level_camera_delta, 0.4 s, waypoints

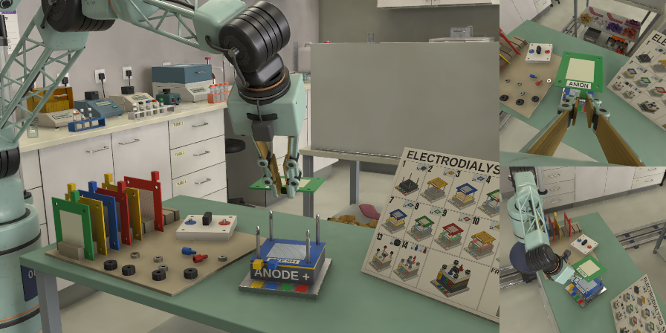R 58 307 1116, 15 85 50, 96 0 -29, 16. Base. Camera 1397, -1 23 97, 100 3 0

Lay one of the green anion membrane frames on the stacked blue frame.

R499591500501500499495 B500500500
